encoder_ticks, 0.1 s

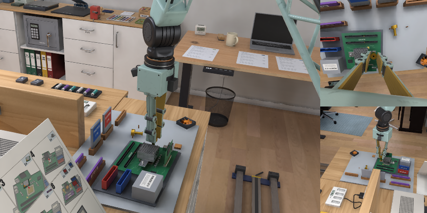R joints 50 42 111 0 27 145, 500 -553 97, 0 -1 -100, -24 -97 1, 25. Torso joints 156. Base. Camera 290 388 682, 18 -87 -45, -97 -24 7
2612,2529,3308,2043,2351,3697,25,156,0,0,2048

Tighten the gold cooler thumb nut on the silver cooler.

2612,2530,3306,2047,2356,3922,0,156,0,0,2048
